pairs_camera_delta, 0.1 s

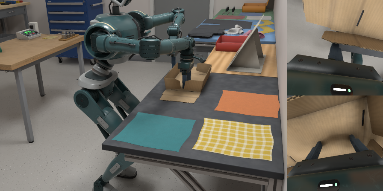R 222 -65 1651, 4 93 37, -33 36 -87, 90. L 179 -174 1897, 4 93 37, -35 36 -86, 0. Base. Camera 1358, -4 -93 -37

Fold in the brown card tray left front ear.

R: position x=+0 y=+6 z=+2 rotation rx=+0.1 ry=+0.0 rz=+0.1 | L: position x=+0 y=+1 z=-3 rotation rx=-0.2 ry=-0.1 rz=+0.1 | base forward=+0 left=+0 turn_left=+0.0
